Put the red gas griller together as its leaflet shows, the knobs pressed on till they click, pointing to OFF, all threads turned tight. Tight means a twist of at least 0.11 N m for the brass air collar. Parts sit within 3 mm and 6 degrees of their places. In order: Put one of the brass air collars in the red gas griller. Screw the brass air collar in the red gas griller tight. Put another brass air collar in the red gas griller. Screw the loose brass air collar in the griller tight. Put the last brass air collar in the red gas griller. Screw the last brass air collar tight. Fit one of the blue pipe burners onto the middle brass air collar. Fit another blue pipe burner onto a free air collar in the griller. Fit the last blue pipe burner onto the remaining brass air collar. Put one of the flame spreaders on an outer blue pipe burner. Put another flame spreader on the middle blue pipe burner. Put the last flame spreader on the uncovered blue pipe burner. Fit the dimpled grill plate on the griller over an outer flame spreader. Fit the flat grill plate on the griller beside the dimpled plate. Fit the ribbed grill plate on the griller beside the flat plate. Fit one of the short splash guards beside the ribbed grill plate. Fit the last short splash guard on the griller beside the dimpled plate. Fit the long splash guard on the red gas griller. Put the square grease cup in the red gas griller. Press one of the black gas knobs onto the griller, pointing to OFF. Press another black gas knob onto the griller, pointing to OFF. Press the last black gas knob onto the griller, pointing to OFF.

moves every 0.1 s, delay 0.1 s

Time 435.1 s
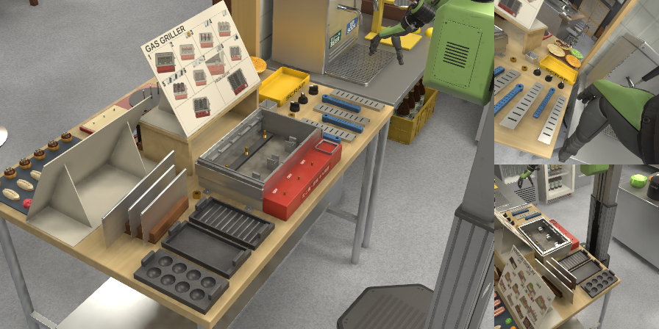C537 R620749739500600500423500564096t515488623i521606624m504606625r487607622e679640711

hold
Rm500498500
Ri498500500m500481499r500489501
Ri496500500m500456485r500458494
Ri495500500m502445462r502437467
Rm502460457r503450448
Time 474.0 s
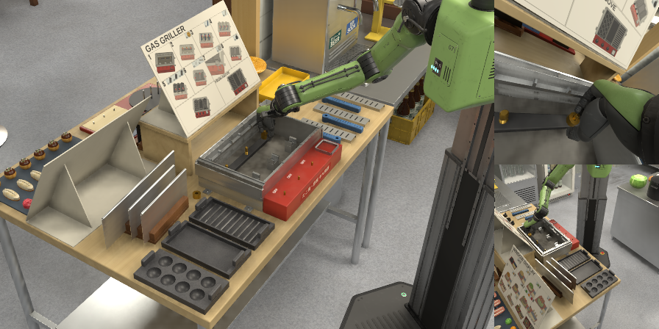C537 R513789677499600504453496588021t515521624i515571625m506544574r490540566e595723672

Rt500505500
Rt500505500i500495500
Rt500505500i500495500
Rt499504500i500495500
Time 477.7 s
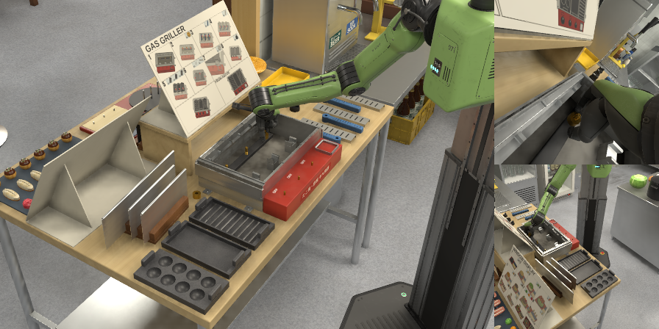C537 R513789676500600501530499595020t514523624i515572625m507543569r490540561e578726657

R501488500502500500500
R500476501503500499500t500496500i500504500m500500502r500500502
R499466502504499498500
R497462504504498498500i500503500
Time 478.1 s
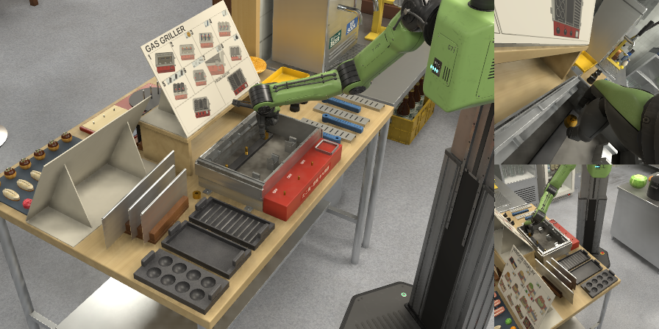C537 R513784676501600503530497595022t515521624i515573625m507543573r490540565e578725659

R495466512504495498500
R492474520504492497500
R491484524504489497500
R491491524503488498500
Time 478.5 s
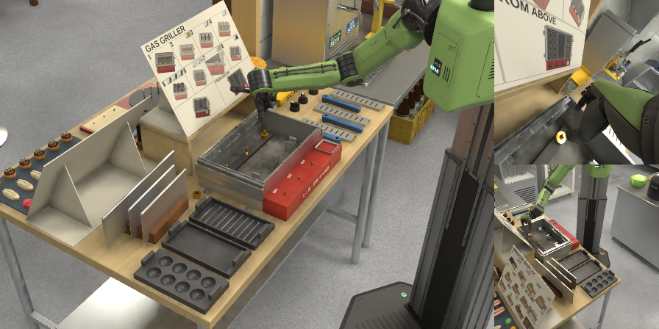C537 R511770681503599509523490597027t515518624i515576625m506543574r490541566e577721665

R495496516502492499500
hold
hold
hold
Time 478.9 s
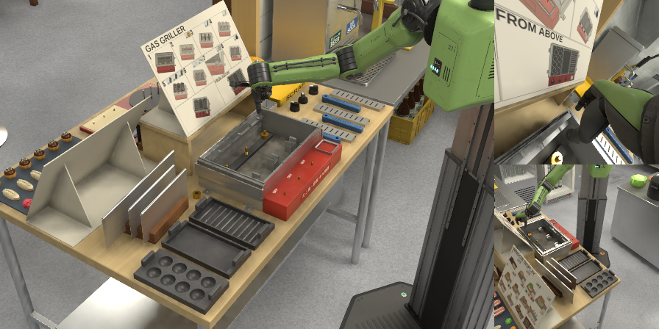C537 R508768688504599513511487598027t515518624i515576625m506543574r490541566e577718669

hold
B500500499
B500500489
B500500472
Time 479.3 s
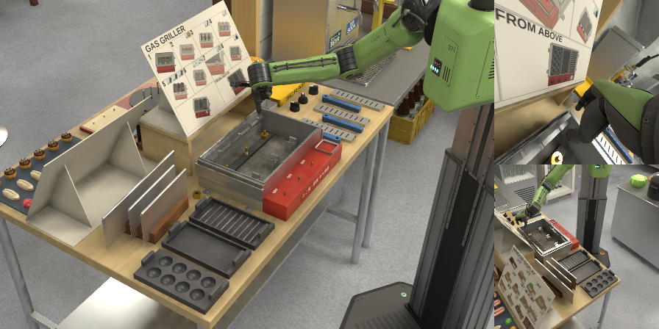C537 R508768688504599513511487598027t515518624i515576625m506543574r490541566e577718669

R501500501 B500500456
B500500451
B500500457
B500500473
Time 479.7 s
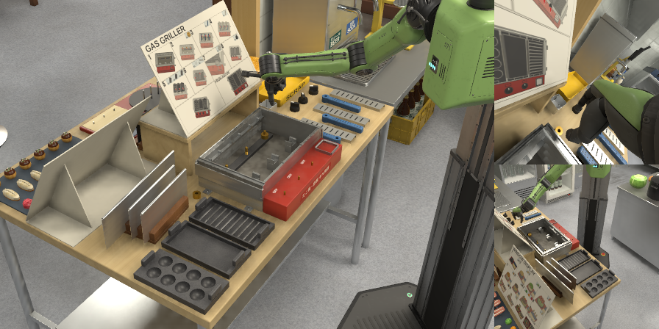C537 R520768702506599513522486597027t515518624i515576625m506543574r490541566e586718675

hold
R499499498
hold
hold
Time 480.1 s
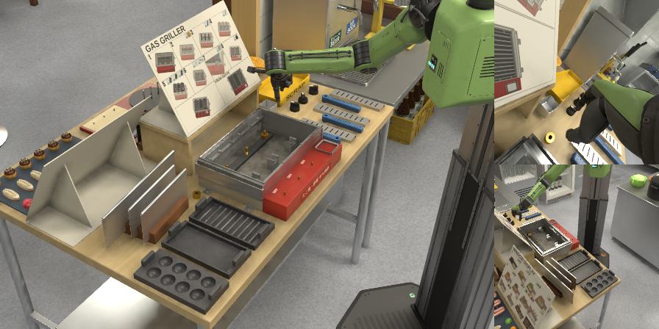C537 R526768708506599512527487595027t515518624i515576625m506543574r490541566e591718678

hold
R500517501498502501500
R499534501496503502500
R499543501495502503500
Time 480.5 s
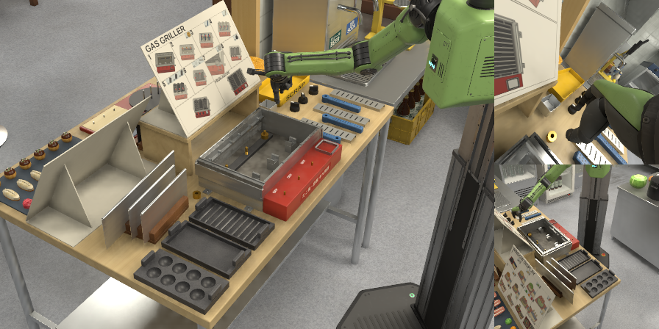C537 R526773708505599510528489595027t515518624i515576625m506543574r490541566e590719677

R499542502495501503500
R500538502496499503500
R500533501496497503500
R500527500497497502500
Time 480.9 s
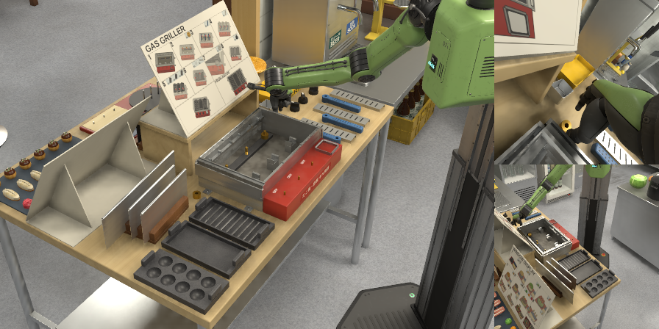C537 R525788708502600504529496596027t515518624i515576625m506543574r490541566e588722672

R500521499497497501500t500505500i500496500
R500513498498498501500t500513500i500488500
R500507498i500488500
R500502498t500511500i500488500
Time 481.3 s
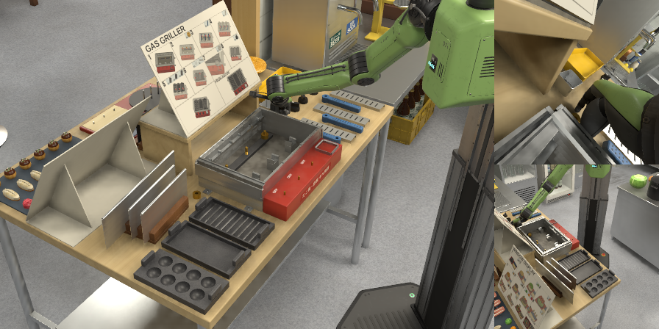C537 R525797708500600500525500597016t515526624i515569626m506543574r490541566e587723669

Rt501502499i501495499
Rt501509497i502488496m500500498r500500498
Rt502517494i503481493m500500497r500500497
Rt502521493i503481493m500500497r500500497
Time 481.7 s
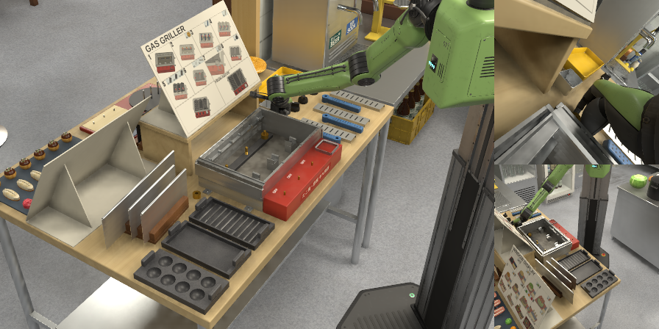C537 R525798708500600500525500597010t515529624i515564625m506543573r490541565e588724669

Rt502521493i503481493m500500497r500500497
R500498500m500500497r500500497
R500487499502500499500m500500497r500500497
R499473499504500498500m500500497r500500497
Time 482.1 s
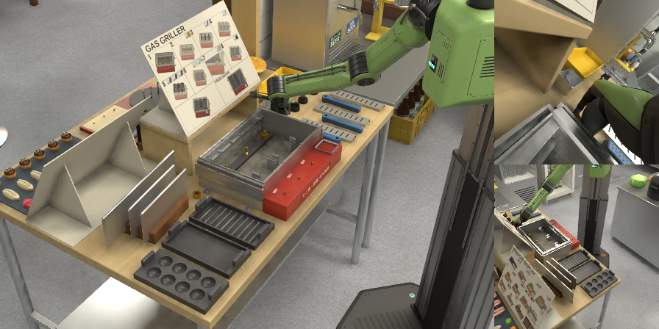C537 R525797708500600500525500597009t515530624i515564625m506544569r490541561e588724669

R499460497505500498500
R500453495505501497500m500500497r500501497
R500453487504502497500
R500457480502502498500m500500497
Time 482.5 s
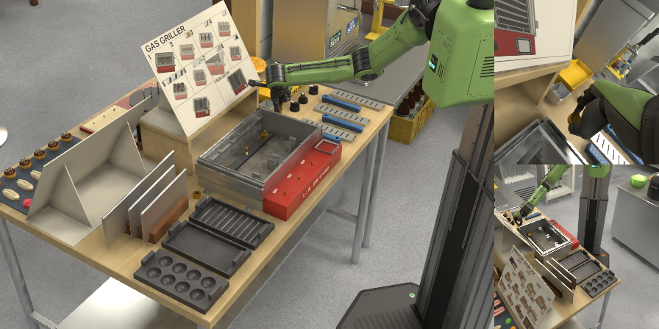C537 R525780706503600507526493596009t515530624i515564625m506544566r490541558e590722673

R501465475501502500500m500501498r500501499
R503473475501501502500
R503485483
hold
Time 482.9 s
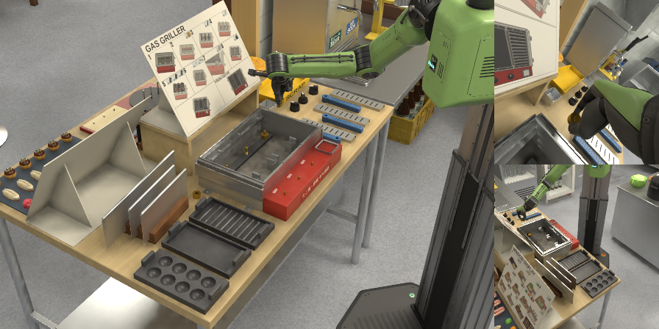C537 R526766696502600509528491596010t515530624i515564625m507545563r490542556e591721675

hold
hold
hold
hold
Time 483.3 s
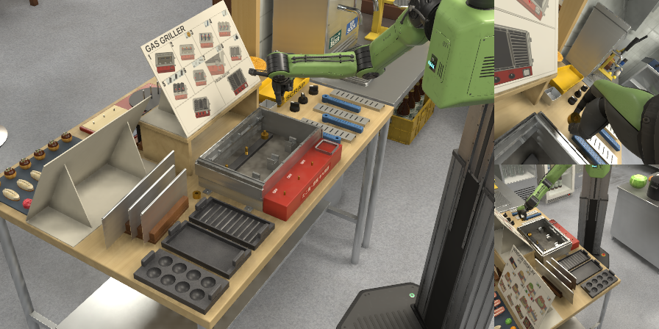C537 R526766696503600508528491596010t515530624i515564625m507545563r490542556e592721675

B500500509
B500500525
R499500499 B500500543
R498499498500500500500 B500500557
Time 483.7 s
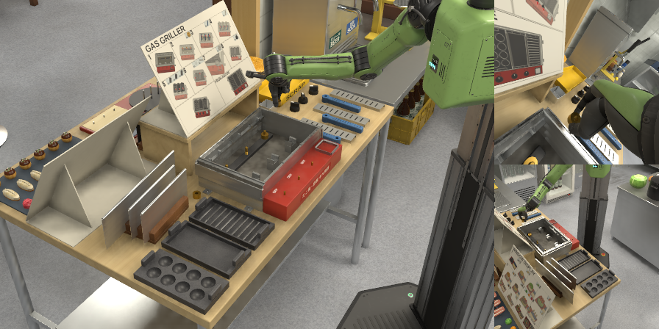C537 R521766691502600508524491597010t515530624i515564625m507545563r490542556e589721673

B500500566
B500500568
B500500564
R501500500 B500500555
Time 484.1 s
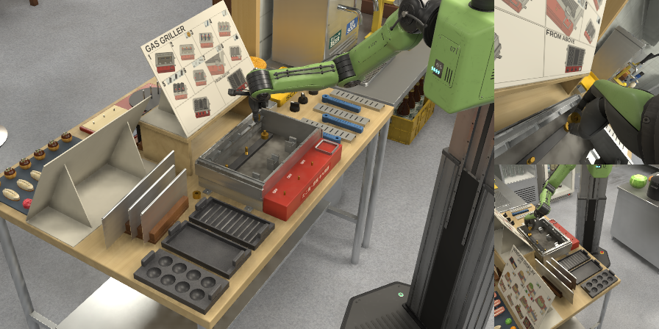C537 R503766665500600509505491600010t515530624i515564625m507545563r490542556e574721662

B500500542
B500500524
hold
R501500501
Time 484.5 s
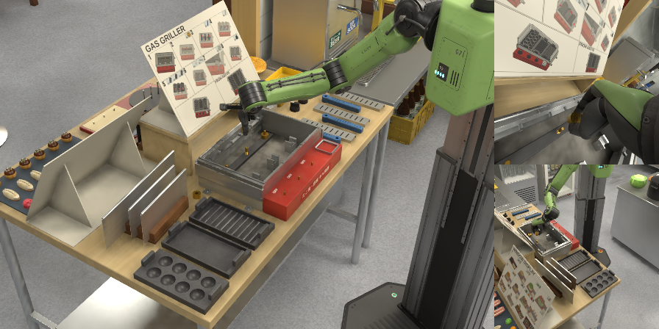C537 R496766650500600509494491599010t515530624i515564625m507545563r490542556e565721652

hold
hold
hold
R501517502499501500500
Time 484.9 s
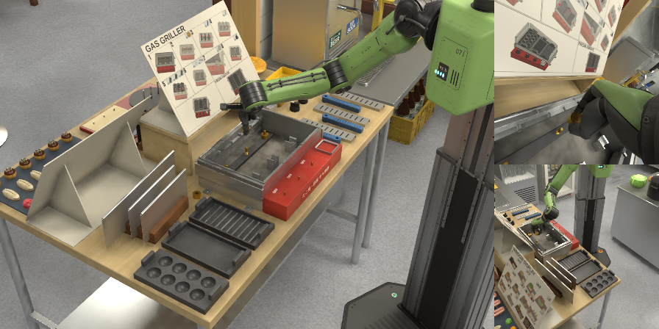C537 R496766651500600509495491599010t515530624i515564625m507545563r490542556e565721653

R502534504497502500500
R503538504497501500500
R501530502497500500500
R501519501
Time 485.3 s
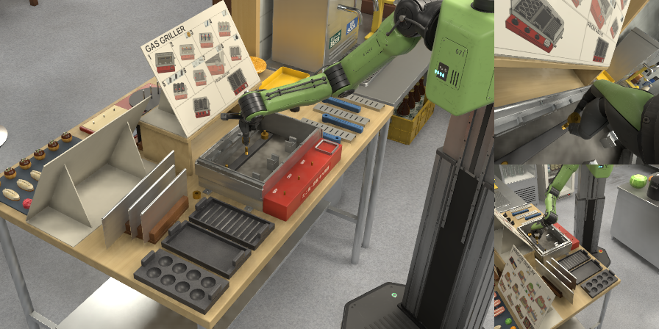C537 R497778652500600505496495600010t515530624i515564625m507545563r490542556e567723651

R500508500499500500500
R500504500
R500504500
R500504500499499500500
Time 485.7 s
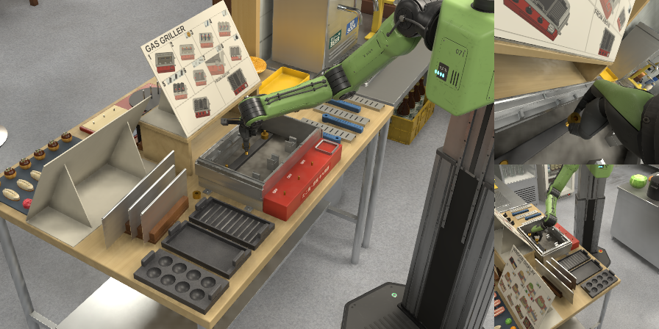C537 R497783652500600503496497600010t515530624i515564625m507545563r490542556e568724649

R500504500
hold
hold
hold
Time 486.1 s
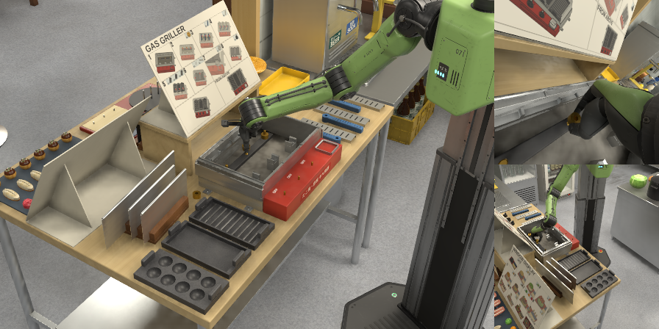C537 R497784652500600503495497600010t514530624i515564625m507545563r490542556e568725649

hold
hold
R501499499t504521493m500501499r500501499
hold
hold
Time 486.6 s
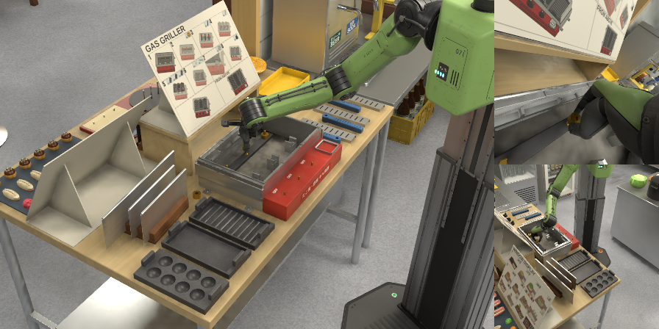C537 R497784652500600503495497600010t515530624i515564625m507545563r490543556e568725649

hold
R500504500t503523492i504478492
R500508500499500500500t503524491i504477491
R500510500
